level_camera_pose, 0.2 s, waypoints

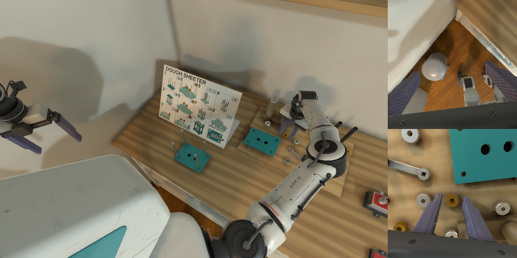R 366 856 495, 0 100 0, -67 0 74, 41. L -523 542 322, 0 100 0, 95 0 30, 128. Base. Camera 890, -8 84 54, 100 10 0
R591714374500600500433500574041 L369636331500600500595500530128 B500500500

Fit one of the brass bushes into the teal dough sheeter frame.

R591715374500600500433500574041
